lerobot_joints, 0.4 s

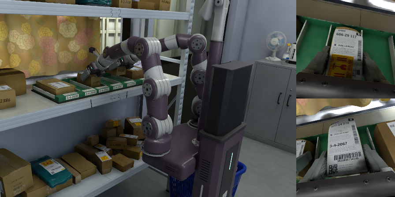R joints -28 11 -11 110 -56 28 -110, 539 -30 630, 84 1 -55, 0 -100 -2, 76. L joints -9 8 5 98 -16 22 -161, 579 130 587, 74 -1 -67, -3 -100 -1, 70. Torso joints 474. Base. Camera -564 1040 956, 60 -74 -31, -76 -64 7
{"right_j1.pos": -28.2, "right_j2.pos": 11.0, "right_j3.pos": -11.2, "right_j4.pos": 109.9, "right_j5.pos": -55.8, "right_j6.pos": 28.0, "right_j7.pos": -110.2, "right_grip.pos": 80, "left_j1.pos": -9.0, "left_j2.pos": 7.9, "left_j3.pos": 4.9, "left_j4.pos": 98.2, "left_j5.pos": -15.8, "left_j6.pos": 21.9, "left_j7.pos": -160.6, "left_grip.pos": 74, "t1.pos": 474.4, "forward.pos": 0.0, "left.pos": 0.0, "turn_left.pos": 0.0}

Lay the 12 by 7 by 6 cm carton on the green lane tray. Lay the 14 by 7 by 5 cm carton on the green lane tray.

{"right_j1.pos": -28.2, "right_j2.pos": 11.0, "right_j3.pos": -11.2, "right_j4.pos": 109.9, "right_j5.pos": -55.9, "right_j6.pos": 28.0, "right_j7.pos": -110.1, "right_grip.pos": 70, "left_j1.pos": -9.0, "left_j2.pos": 8.0, "left_j3.pos": 5.0, "left_j4.pos": 98.1, "left_j5.pos": -15.8, "left_j6.pos": 21.9, "left_j7.pos": -160.5, "left_grip.pos": 90, "t1.pos": 474.3, "forward.pos": 0.0, "left.pos": 0.0, "turn_left.pos": 0.0}
